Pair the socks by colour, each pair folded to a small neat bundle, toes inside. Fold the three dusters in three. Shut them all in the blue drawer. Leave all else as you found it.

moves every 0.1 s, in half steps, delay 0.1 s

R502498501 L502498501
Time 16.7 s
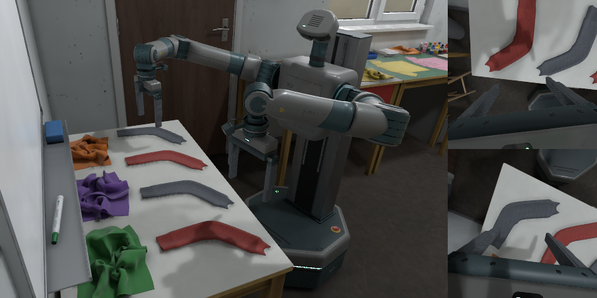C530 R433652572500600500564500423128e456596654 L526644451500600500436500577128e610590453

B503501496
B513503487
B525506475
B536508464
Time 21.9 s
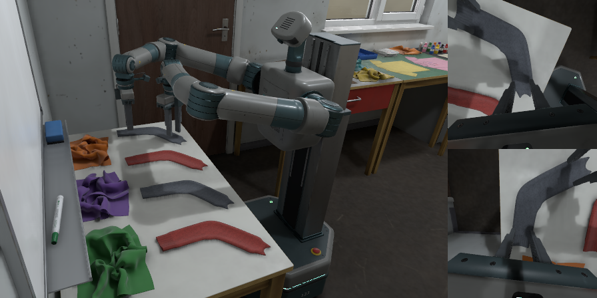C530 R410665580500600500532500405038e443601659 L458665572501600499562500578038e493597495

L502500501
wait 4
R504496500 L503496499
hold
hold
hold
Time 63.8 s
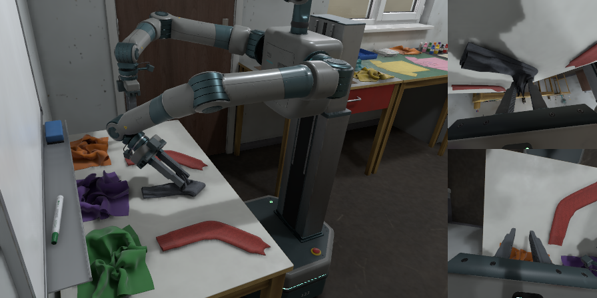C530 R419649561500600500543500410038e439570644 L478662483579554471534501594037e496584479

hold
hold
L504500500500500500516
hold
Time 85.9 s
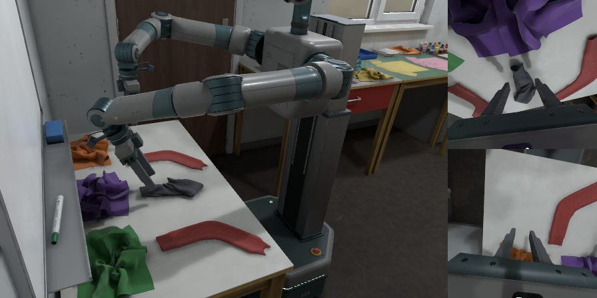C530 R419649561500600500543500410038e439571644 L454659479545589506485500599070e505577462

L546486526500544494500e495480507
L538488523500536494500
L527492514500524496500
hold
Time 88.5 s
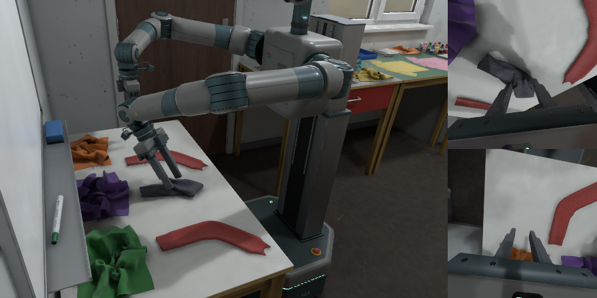C530 R419649561500600500543500410038e439571644 L469666485548587485529500596046e507576459

L503498499500500500490
L502498501500500500490
L502498501499500502497
hold
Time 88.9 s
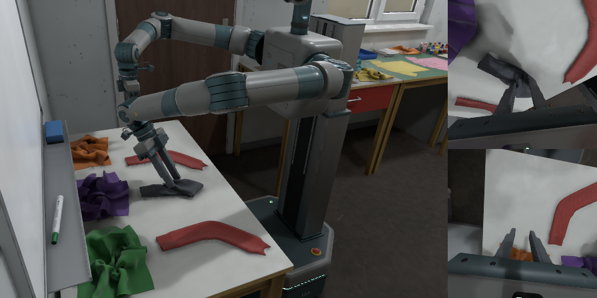C530 R419649561500600500543500410038e439571644 L469666485548586485529500596033e507576459

L503498499500500500490
hold
hold
hold
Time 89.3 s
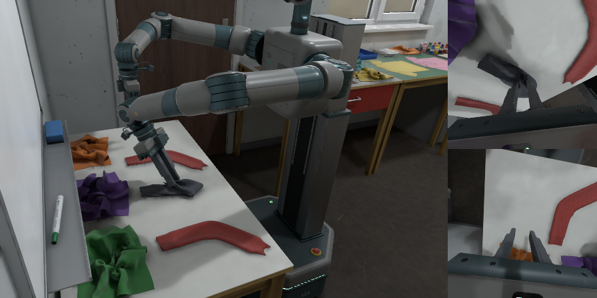C530 R419649561500600500543500410038e439571644 L469666485548587485529501596023e507576459

hold
L502498501499500502490
hold
L502498501500500500497
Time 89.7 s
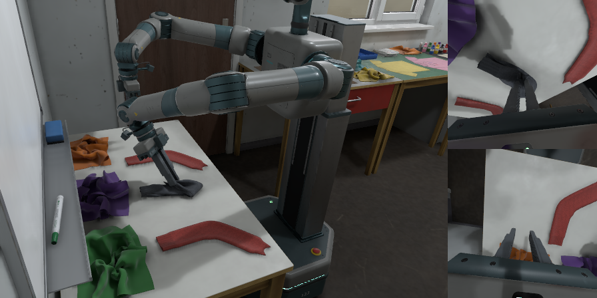C530 R419649561500600500543500410038e439571644 L469666485548587485529501596013e507576459

hold
hold
hold
hold
L503498499499500502495
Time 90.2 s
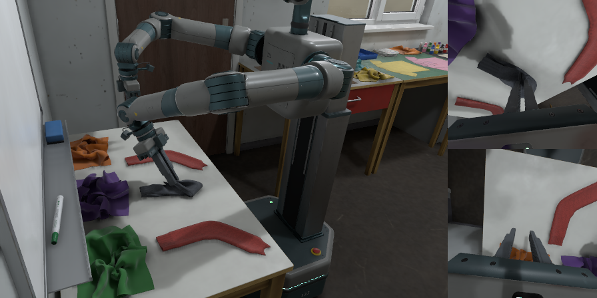C530 R419649561500600500543500410038e439571644 L469666485548586485529501596010e507576459

L503498499499500502495
hold
hold
hold
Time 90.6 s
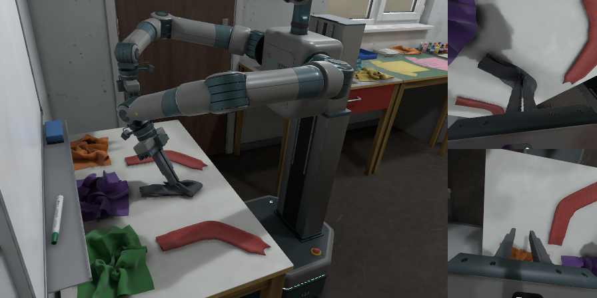C530 R419649561500600500543500410038e439571644 L469666485547587485529501596006e507576459

hold
L504494500504500506500e508490491
L507488499505500513500
L510480498508502523500
L515472495509502530500
L517468496512504533500
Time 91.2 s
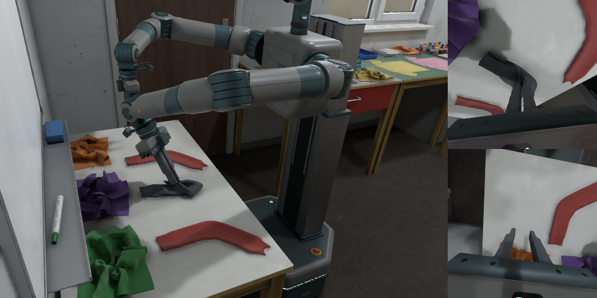C530 R419649561500600500543500410038e439571644 L470664485541590487529501596006e513571453

L517466496513504536500
L517468496515504537500
L517470496515504537500
L519472497513504536500
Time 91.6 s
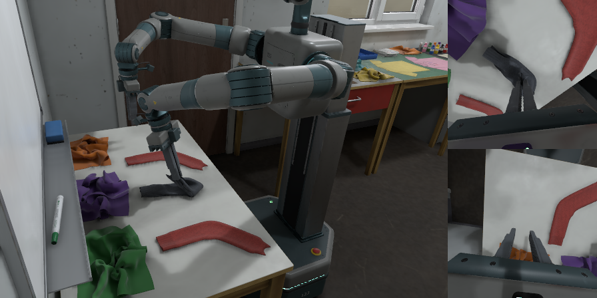C530 R419649561500600500543500410038e439571644 L472660484522597492531501595006e525566441

L519472497512504533500
L521474496511504531500
L521474496511504531500e578494448
L521476496512504529500e579494451
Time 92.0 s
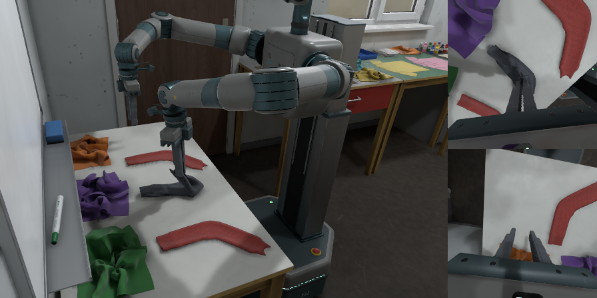C530 R419649561500600500543500410038e439571644 L475656483503600498533501594006e538564432

L524476495514504530500
L526478496514504530500
L526478496512504529500
L526482496512504529500
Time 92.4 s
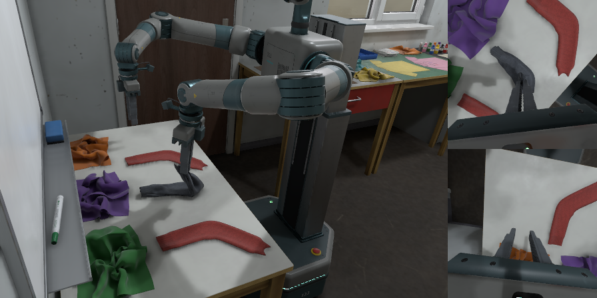C530 R419649561500600500543500410038e439571644 L478652482486599505535501594006e552564425

L526484494512504529500
L529488493512506527500
L529492493512506527500
L530496491514508530500
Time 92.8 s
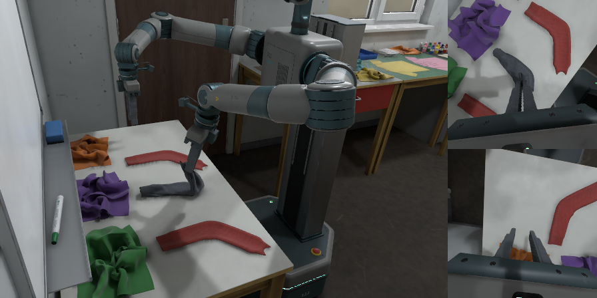C530 R419649561500600500543500410038e439571644 L482650481471595511537500593006e566568419

L533502488514508530500
L537506485515508532500
L542508483515510532500
L545512482515510532500
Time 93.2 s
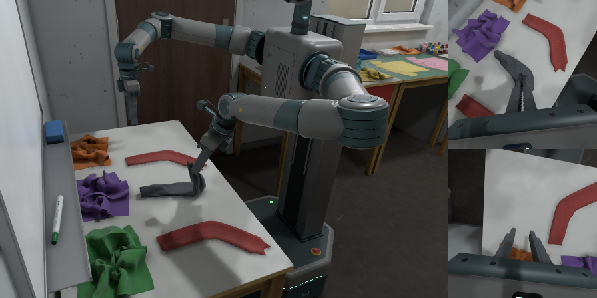C530 R419649561500600500543500410038e439571644 L487651479457588519541500591006e585576414

L543514481515512530500
L543514481516510529500
L538514481514510528500
L532512485512508523500
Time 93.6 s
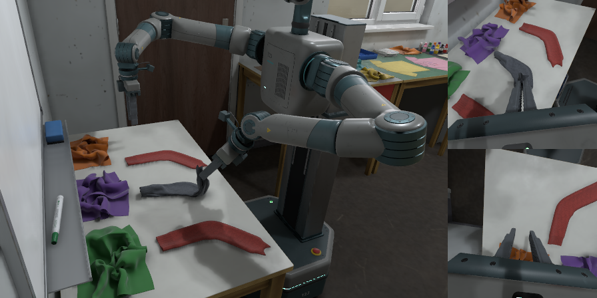C530 R419649561500600500543500410038e439571644 L494653476444578529546500589006e605582414

L524510489508506517500
L516504494504504510500
hold
hold
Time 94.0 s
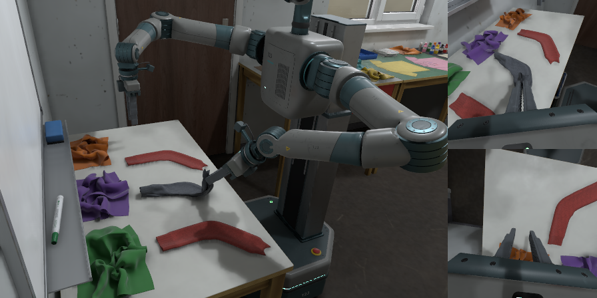C530 R419649561500600500543500410038e439571644 L497655474438571535549500587006e614585415

hold
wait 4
L500498504
hold
hold
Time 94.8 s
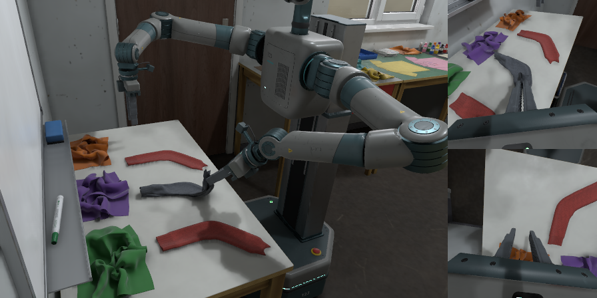C530 R419649561500600500543500410038e439571644 L498655474438571535549501587006e614585415

hold
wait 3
L498498504498500495500
L496498505494498489500
L494498504488498482500
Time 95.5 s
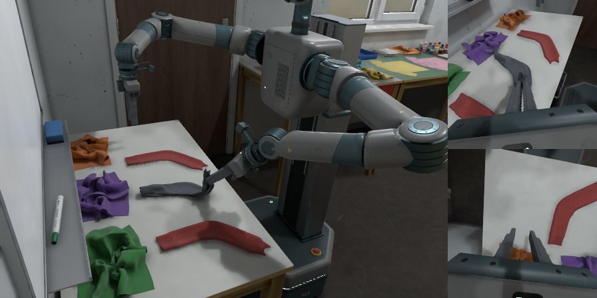C530 R419649561500600500543500410038e439571644 L498655474439571534549500587006e612584415

L493498506486496477500
Re500502496 L493498506484496471500e414468492
L492500508482494466500
L491500507480494465500
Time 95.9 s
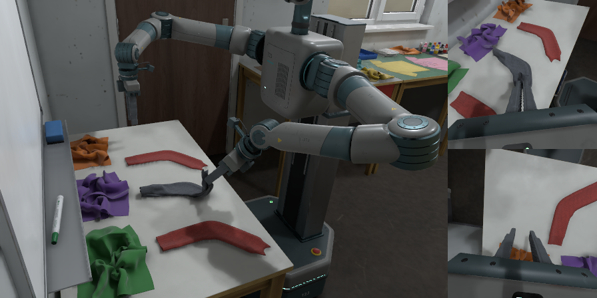C530 R419649561500600500543500410038e439571644 L496655475448581528548500588006e601580414

L489498506481494464500
L489498506480494465500
L491498507482494466500
L491498507484494467500
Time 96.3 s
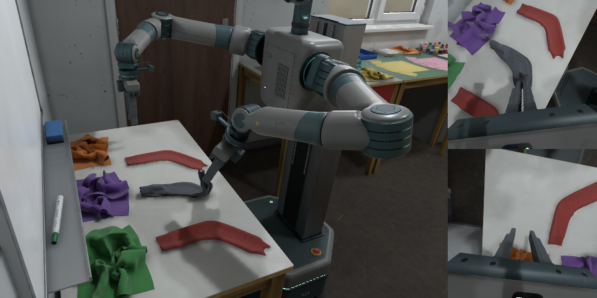C530 R419649561500600500543500410038e439571644 L494655475464592517545500590006e583574415

L491500507485494468500
L489500506485494470500
L488502508485494470500
L486504507486494470500
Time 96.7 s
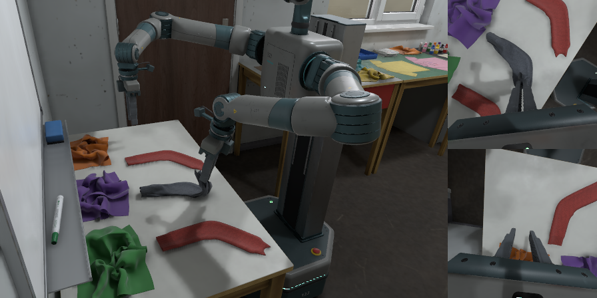C530 R419649561500600500543500410038e439571644 L493655476481598509542500591006e568569418

L486504507486492470500
L486504507486492472500
L486504507486492472500
L486504507488492473500
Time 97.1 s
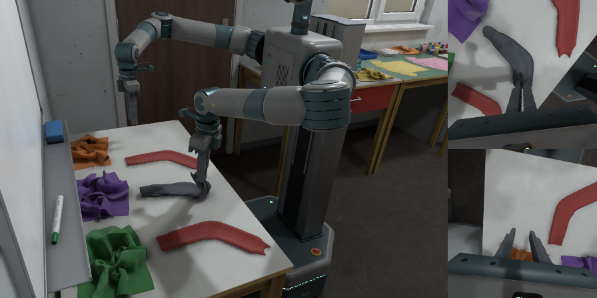C530 R419649561500600500543500410038e439571644 L490656477497600501538500593005e553566424

L486506507488492471500e413488546
L484506506488492471500e414492548
L484506506488492471500e415496551
L482508507488492471500e417504552
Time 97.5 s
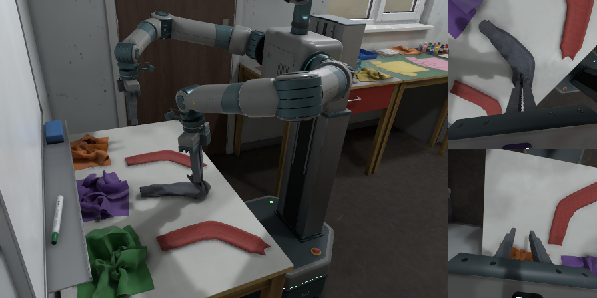C530 R419649561500600500543500410038e439570644 L487658478512599495534501594005e540564431

L482510507489492469500e418510554
L482512507490492467500e416514560
L480514507489492465500
L478514506489490465500
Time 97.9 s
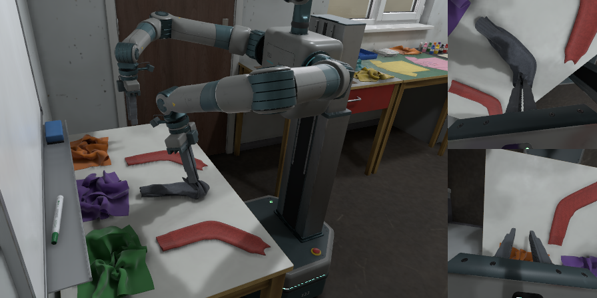C530 R419649561500600500543500410038e439570644 L484659479530595490529500596005e527565440

L480514507488490467500
L480514507491492470500
L482512507492492473500
L486512507493494475500
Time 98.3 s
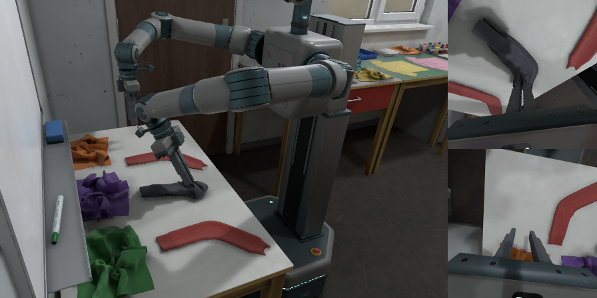C530 R419649561500600500543500410038e439570644 L481662480548587487525500597005e516570450

L490508504495496481500
L495506502
hold
L502500501
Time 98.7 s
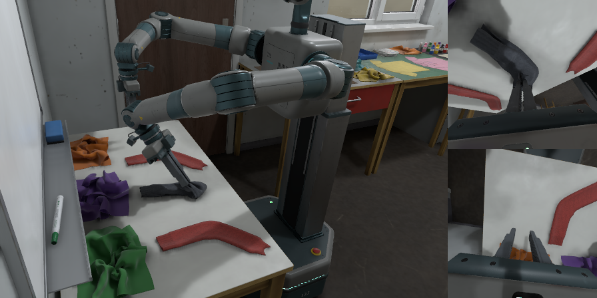C530 R419649561500600500543500410038e439570644 L479663480557581487523500597005e511574455

hold
L502498501500498500500
hold
hold
L499500502
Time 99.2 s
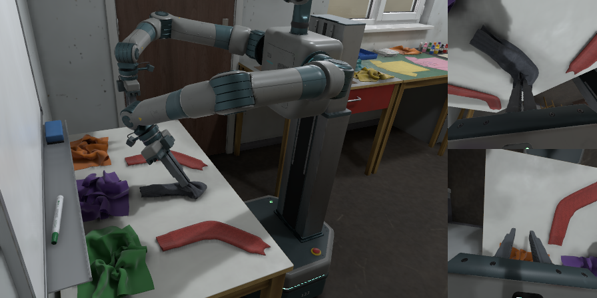C530 R419649561500600500543500410038e439570644 L479664480557581487522501598005e511574455

L497502501
L497504503
L497504503500500500510
L497502503500500500509
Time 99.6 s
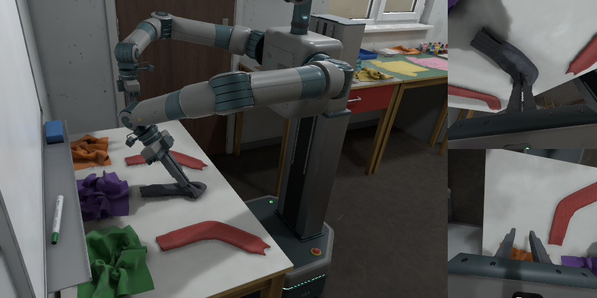C530 R419649561500600500543500410038e439570644 L478664481557581487522500598008e510575456

L499500502500500500513
hold
hold
hold
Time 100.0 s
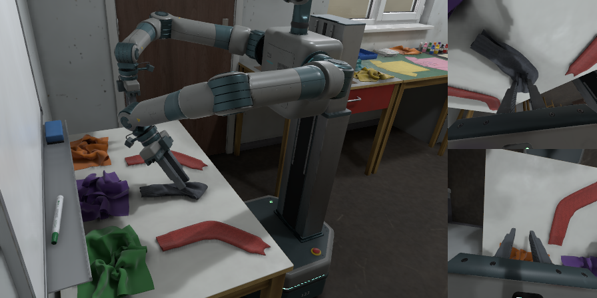C530 R419649561500600500543500410038e439570644 L477664481557581487522500598029e510575456

L502500501500500500515
hold
L502498501500500500514
hold
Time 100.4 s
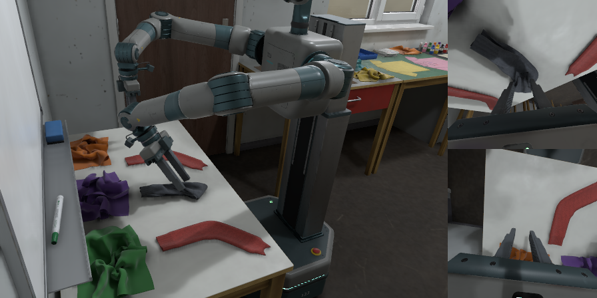C530 R419649561500600500543500410038e439570644 L477665481557581487522500598057e509575456

hold
L503498499
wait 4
L503500499
L503500497
hold
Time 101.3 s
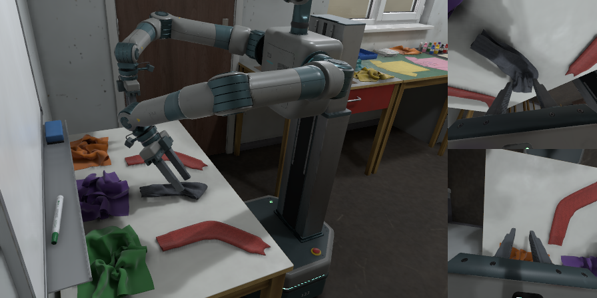C530 R419649561500600500543500410038e439570644 L477665481557581487522500598058e510575456

hold
hold
hold
L495480502501494503504
L488462503501488507508
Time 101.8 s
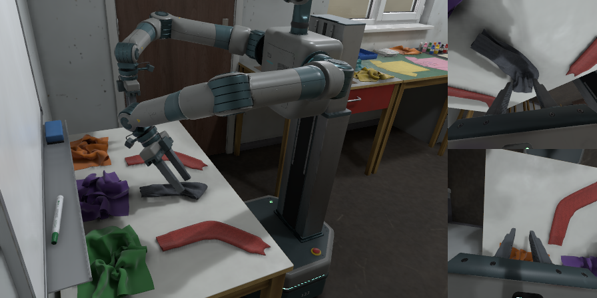C530 R419649561500600500543500410038e439570644 L478665481557581487522500598058e510575456

L478448501501480509500
L470450500501474509500
L461464499501470509500e497486507
L454480496501470509503
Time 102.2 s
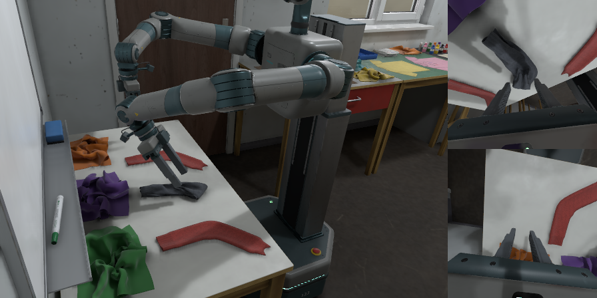C530 R419649561500600500543500410038e439570644 L474658481555583493511501599066e511572455

L447492493500470511500
L441498490500468511503
L436500488500466511500
L432502486500466511500
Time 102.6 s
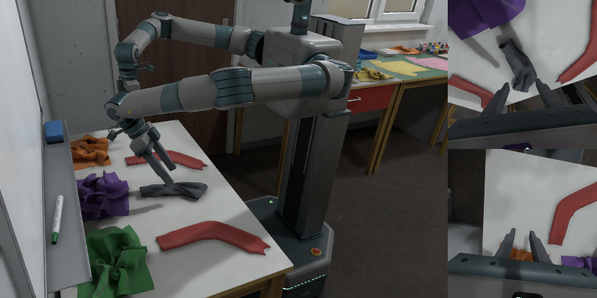C530 R419649561500600500543500410038e439571644 L465656480551586503494501600072e509573457

L433504485500466511500
L435510483498466510500
L440530483497468512500
L446550484497470512500e478546532
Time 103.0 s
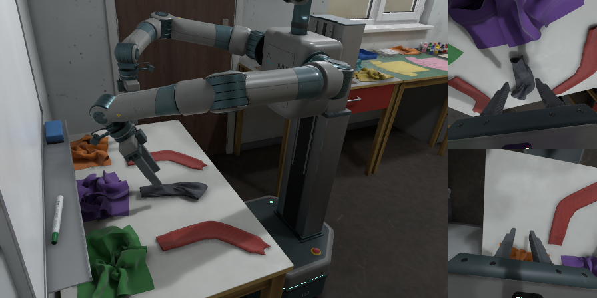C530 R419649561500600500543500410038e439570644 L454657477545589512475500597072e506577461

L464546487496478509500e485536524
L482528492
hold
hold
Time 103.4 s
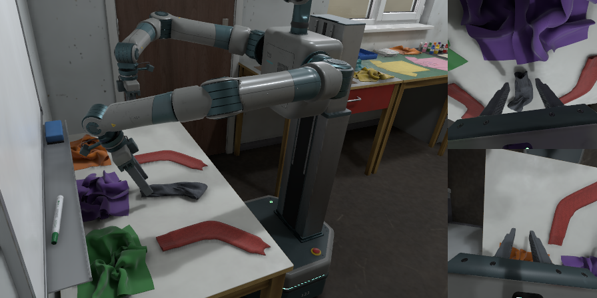C530 R419649561500600500543500410038e439571644 L448664475540590515464500593072e504581463

hold
hold
L503506499
L503514499
L504524500
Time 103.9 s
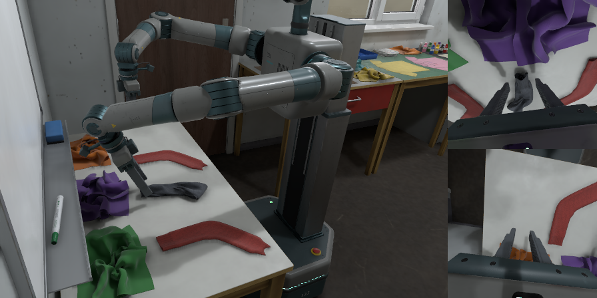C530 R419649561500600500543500410038e439570644 L448665475539591515464501593072e504582463

L504528500
L504528500
L503524499
hold
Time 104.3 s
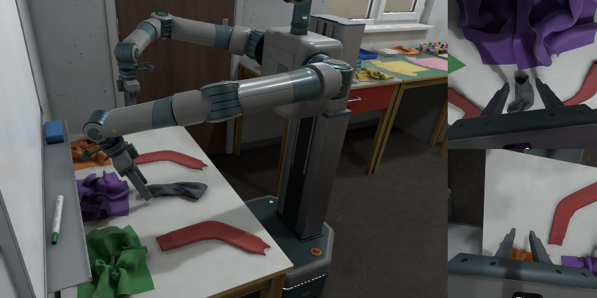C530 R419649561500600500543500410038e439571644 L448669475539591515464501593072e504585464

L502506501
hold
L504500502499500502488
hold
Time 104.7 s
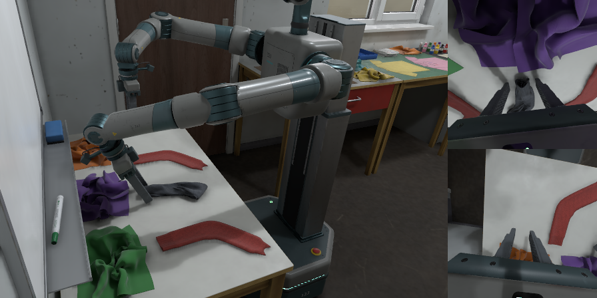C530 R419649561500600500543500410038e439570644 L448670475539591515464500593070e504586464

L505500498500500500500
hold
L505500498500500500488
hold
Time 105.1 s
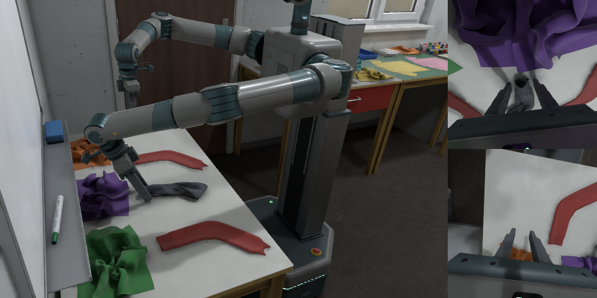C530 R419649561500600500543500410038e439571644 L447670475539591515464500593048e504586464

L504500500
hold
hold
L504500500500500500488
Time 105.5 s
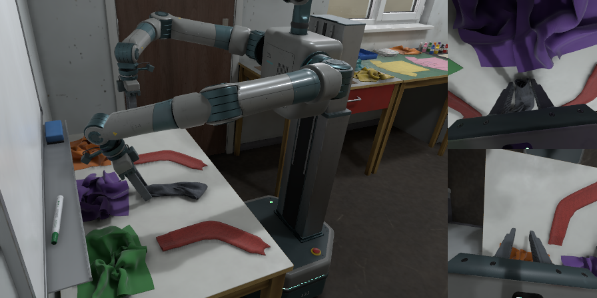C530 R419649561500600500543500410038e439571644 L447670475539591515464500593048e504585463

hold
hold
hold
L504500500500500500490
L504500500500500500490
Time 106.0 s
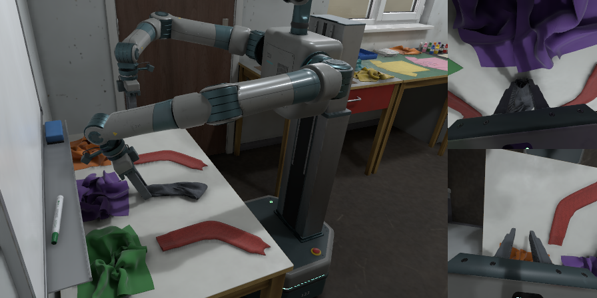C530 R419649561500600500543500410038e439571644 L448670475539591515464500593026e504585463

L504500500500500500497
hold
hold
hold
L504500500500500500490
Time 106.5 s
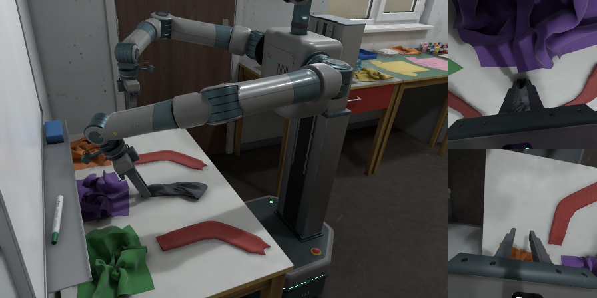C530 R419649561500600500543500410038e439571644 L448670475539591515464500593023e504585463

hold
L503500499500500500497
hold
L503500499500500500495
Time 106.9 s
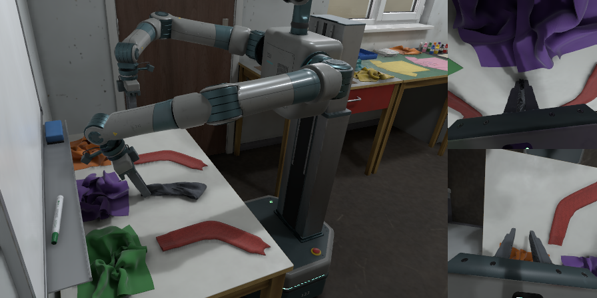C530 R419649561500600500543500410038e439571644 L448670475539591515464500593010e504585463

L503500499500500500495
hold
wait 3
L504494500497500507500
L504488500493500517500
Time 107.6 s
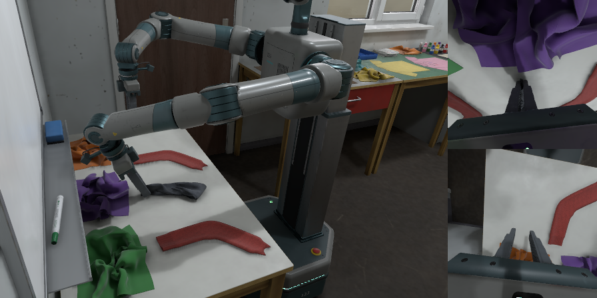C530 R419649561500600500543500410038e439571644 L448670475539591515464500593007e504585463

L504478500489500526500e539446445
L506468502489500532500e547430440
L507466503487500536500e554430438
L507466505486500538500e557436442
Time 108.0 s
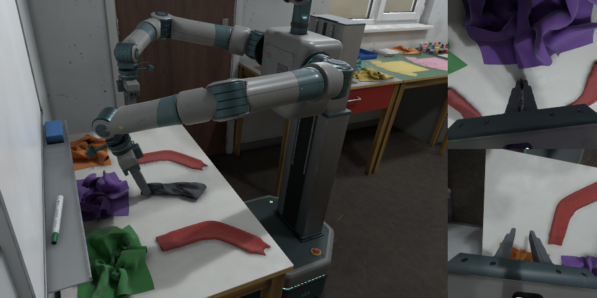C530 R419649561500600500543500410038e439570644 L448668475526596509464501593007e512575453

L507468503487500536500e554444449
L507470505490502535500e548452457
L511472505490502533500
L513474505490504533500
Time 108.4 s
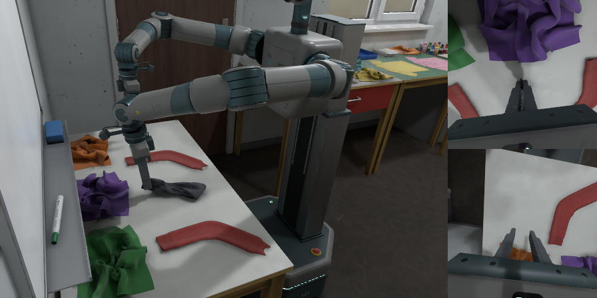C530 R419649561500600500543500410038e439570644 L449663475507600502464501593007e521566445

L513474505489504530500
L515474506489506530500
L515474506491506531500
L517476507491506531500
